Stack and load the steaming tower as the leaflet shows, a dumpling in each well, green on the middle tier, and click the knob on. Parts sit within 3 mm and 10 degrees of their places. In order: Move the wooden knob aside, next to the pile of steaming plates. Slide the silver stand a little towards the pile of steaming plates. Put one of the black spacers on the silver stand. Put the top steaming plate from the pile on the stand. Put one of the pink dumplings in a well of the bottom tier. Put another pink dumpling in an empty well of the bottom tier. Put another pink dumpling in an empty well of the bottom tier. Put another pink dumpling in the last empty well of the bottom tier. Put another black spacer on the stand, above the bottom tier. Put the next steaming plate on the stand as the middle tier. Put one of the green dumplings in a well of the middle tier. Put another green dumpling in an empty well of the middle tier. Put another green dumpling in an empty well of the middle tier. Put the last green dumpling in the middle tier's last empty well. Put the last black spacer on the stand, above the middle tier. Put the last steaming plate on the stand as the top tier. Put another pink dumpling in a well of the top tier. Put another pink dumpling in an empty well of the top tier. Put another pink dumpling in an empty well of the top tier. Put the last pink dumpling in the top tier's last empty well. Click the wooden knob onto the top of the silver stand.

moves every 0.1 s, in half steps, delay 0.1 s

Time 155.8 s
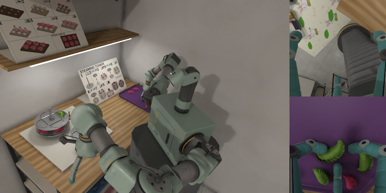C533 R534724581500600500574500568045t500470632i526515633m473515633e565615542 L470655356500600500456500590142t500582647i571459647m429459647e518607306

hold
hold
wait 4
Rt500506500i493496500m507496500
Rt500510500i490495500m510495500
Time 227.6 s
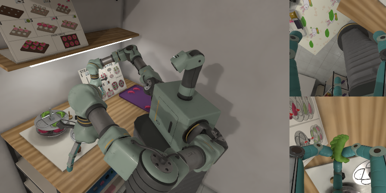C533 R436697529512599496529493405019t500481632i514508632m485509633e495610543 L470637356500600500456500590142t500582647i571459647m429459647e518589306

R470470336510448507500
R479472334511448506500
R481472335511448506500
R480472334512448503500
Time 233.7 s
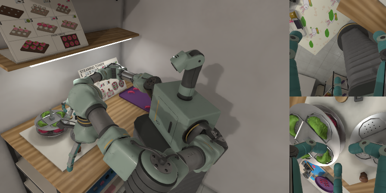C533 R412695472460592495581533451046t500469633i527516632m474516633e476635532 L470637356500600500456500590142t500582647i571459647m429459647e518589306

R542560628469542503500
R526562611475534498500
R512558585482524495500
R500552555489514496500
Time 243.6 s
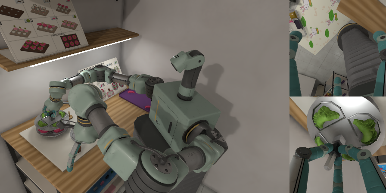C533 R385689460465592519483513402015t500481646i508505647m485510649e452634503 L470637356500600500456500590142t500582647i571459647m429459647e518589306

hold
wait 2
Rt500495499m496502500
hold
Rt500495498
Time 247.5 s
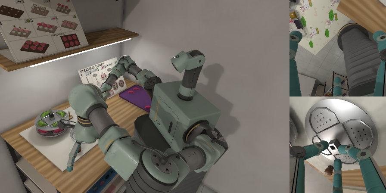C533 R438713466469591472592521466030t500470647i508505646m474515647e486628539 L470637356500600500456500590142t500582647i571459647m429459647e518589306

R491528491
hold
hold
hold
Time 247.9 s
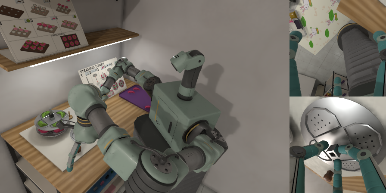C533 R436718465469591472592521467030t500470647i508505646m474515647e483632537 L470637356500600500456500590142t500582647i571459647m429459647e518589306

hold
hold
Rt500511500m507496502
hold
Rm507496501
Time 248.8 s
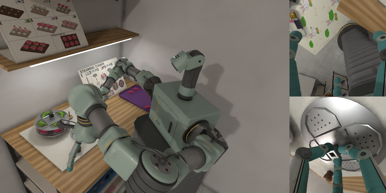C533 R436718465469591472592521467017t500480647i508505646m483510649e483632537 L470637356500600500456500590142t500582647i571459647m429459647e518589306

Rt500505498
Rt500506497
Rt500507497
Rt500508497
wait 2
R504478498
R508454499500504500500
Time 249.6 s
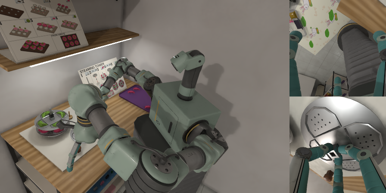C533 R436718465469591471592521467016t500481647i508505646m485511650e483632537 L470637356500600500456500590142t500582647i571459647m429459647e518589306

R518418492499514503500
R527390486501528502500
R517368479501548502500
R494362476500562500500
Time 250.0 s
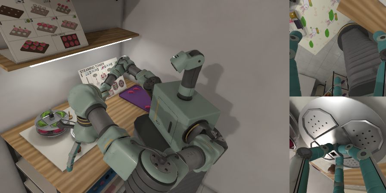C533 R437708464467591474589521460015t500481647i509505647m487512650e485628539 L470637356500600500456500590142t500582647i571459647m429459647e518589306

R461366476500574500500t500499500e442504463
R432374476500578500500i499501500e418504440
R411384476500582500500i498501500
R396394478500582500500t500503499
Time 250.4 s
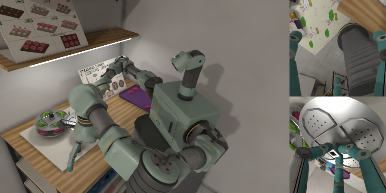C533 R433687461460591488568521430016t500478647i509505647m489511650e479628535 L470637356500600500456500590142t500582647i571459647m429459647e518589306

R386408481500582500500t500507498i497501500
R376424483501582502500t500511496i497500499
R369444486501580502500e415476393 Le496504502
R364464491501574502500e426464393 Le498504501
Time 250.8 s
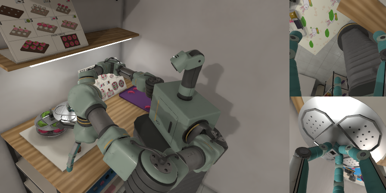C533 R414672459459591507530521407015t500479648i508506647m489510649e463627520 L470637356500600500456500590142t500582647i571459647m429459647e518589306

R373484495501562502500t500502499i501498499e439460402 Le498504501
R388498500501548502500t500502499i501496499e454464416
R419512501502532504500t500504498i502494498e467482436
R449520503502520504500t500507497e478496455
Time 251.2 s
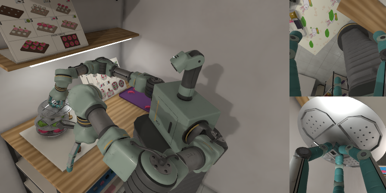C533 R393669459465591522494521402016t500478647i509505647m489511649e452621505 L470637356500600500456500590142t500582647i571459647m429459647e518589306

R475518502t500509496i499498499e489500476
Rt500511496i498502500e494502487
hold
hold
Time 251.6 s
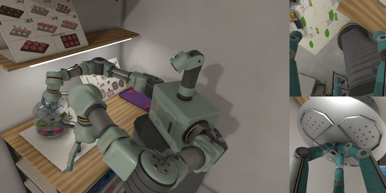C533 R386672459466591525485521403015t500480647i510502646m490511649e450620500 L470637356500600500456500590142t500582647i571459647m429459647e518589306

hold
hold
R504494498497504503500
R502494499493510508500
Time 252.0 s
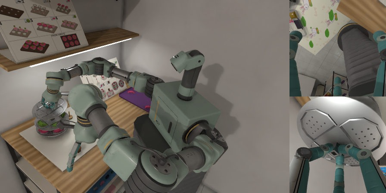C533 R386672459466591525485521403014t500481647i509504646m489513650e450620500 L470637356500600500456500590142t500582647i571459647m429459647e518589306

R501494502485518511500
R501494502482520513500
R501496502483518512500
R502500499
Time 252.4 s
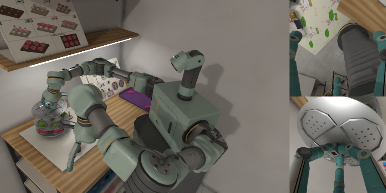C533 R385672460463590521475512404014t500481647i509504646m489513650e451622503 L470637356500600500456500590142t500582647i571459647m429459647e518589306

R503506501
R504508498
R504510498
R504510498
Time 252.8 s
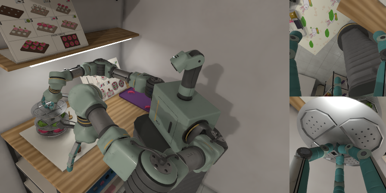C533 R385674460461590520472509404014t500481647i509504646m489513650e452624504 L470637356500600500456500590142t500582647i571459647m429459647e518589306

R504508498
hold
hold
hold
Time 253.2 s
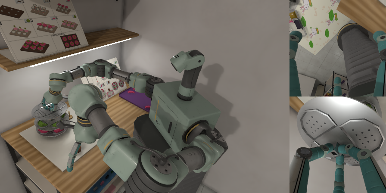C533 R385676460461590520472509405014t500481647i509504646m489513650e452624504 L470637356500600500456500590142t500582647i571459647m429459647e518589306

R504514500
R504530500
R504540500
R502536499
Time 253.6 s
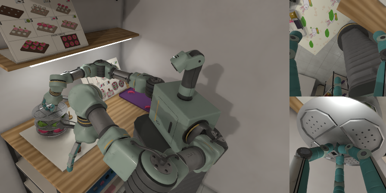C533 R385678460461590520472509404014t500481647i509504646m489513650e452626504 L470637356500600500456500590142t500582647i571459647m429459647e518589306

R502522499
hold
hold
hold
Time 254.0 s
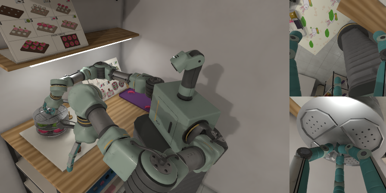C533 R385683460461590520472509404014t500482647i509504646m489513650e452628504 L470637356500600500456500590142t500582647i571459647m429459647e518589306

Rt500488500i499501501m491505500
Rt500489498i498502501m493504499
Rt500490497i497503501m493504499
Rt500493500m492505501
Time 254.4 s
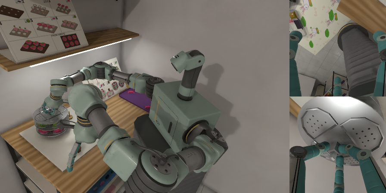C533 R385683460461590520472509404025t500472645i510505647m483515649e452628504 L470637356500600500456500590142t500582647i571459647m429459647e518589306

Rt500498501i496501499m495503501
Rt500501502i496499498m498501501
Ri496497497
Ri496496496
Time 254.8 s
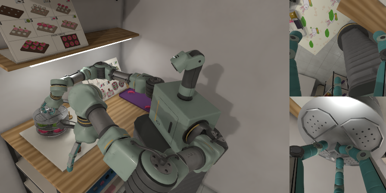C533 R385683460461590520472509404031t500470646i508507648m478518650e452628504 L470637356500600500456500590142t500582647i571459647m429459647e518589306

Ri497495496
Ri497495496
Ri498495497
Ri498496498
Ri498499500
Ri497501502
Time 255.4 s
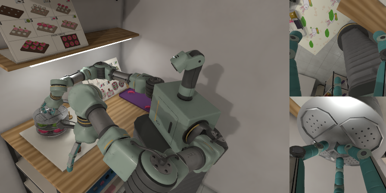C533 R385683459461590520472509404029t500470646i509503645m478518650e452628504 L470637356500600500456500590142t500582647i571459647m429459647e518589306

Rt500495500i494500498m496501499
R508486499t500493494i491497487m492499485
R514472496t500498489m494498483
R532462503503492497500t500502488i494497489
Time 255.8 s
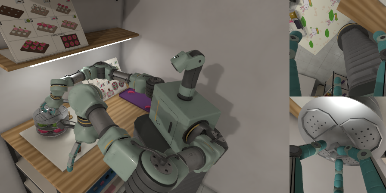C533 R386682459461590520472509404030t500466643i505503640m475516642e452628504 L470637356500600500456500590142t500582647i571459647m429459647e518589306

R554462518506482493500t500504492i513507497m499500495
R584474541511466486500t500504496i523513499
R608486566516450482500t500502497i522513499
R625500584518436477500t500499501i515509499
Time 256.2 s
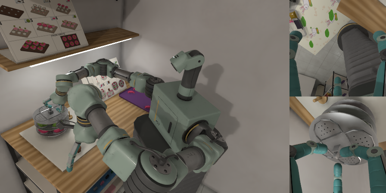C533 R395677463463591519484514402037t500471632i516509633m473516633e455625509 L470637356500600500456500590142t500582647i571459647m429459647e518589306

R636512593519426474500t500498501
R637520596521422473500
R639524596519420474500
R638528594519418474500
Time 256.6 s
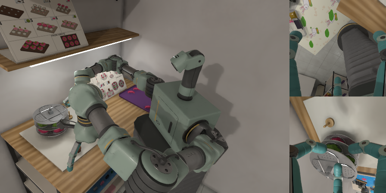C533 R416680478469594515527524407046t500469633i526515633m473516633e469624527 L470637356500600500456500590142t500582647i571459647m429459647e518589306

R640528593517418475500
R640530593515418476500
R640530593512418477500e651500573
R638532594510418478500e660498564
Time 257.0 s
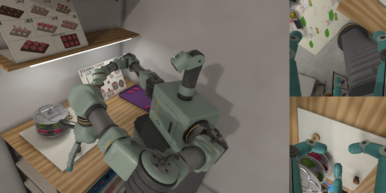C533 R439685493476596511569525432046t500469633i527516633m473516633e491624542 L470637356500600500456500590142t500582647i571459647m429459647e518589306

R639532591508418479500e669494549
R638530589506418480500e671480535
R640532588504418480500e671466520
R642532588504418480500e670456507
